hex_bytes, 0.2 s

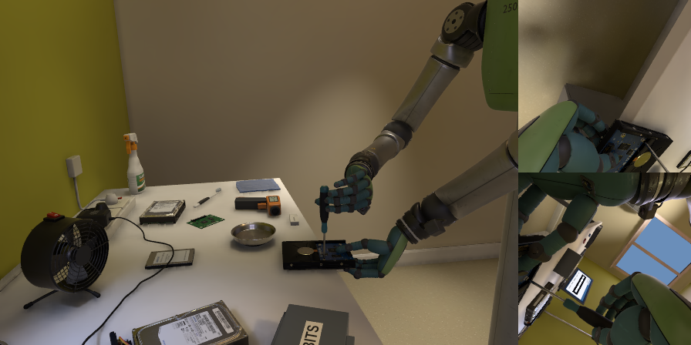R 127 235 676, -88 9 -46, 46 -2 -89, 13, tips 13 30 126, 21 58 124, 4 58 124, -12 66 122, -27 70 109. L 166 368 704, -96 6 29, 0 -98 19, 10, tips 16 -31 126, 22 -58 124, 4 -54 121, -12 -53 120, -28 -62 109. Camera 373, -1 24 97, 100 4 0

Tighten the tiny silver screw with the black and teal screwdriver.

7FB80C7EF9F97EC834FFE8008008008008008008008008008008008008008008008008007FF800800800FFF800800800800800800800800800800800800800800800
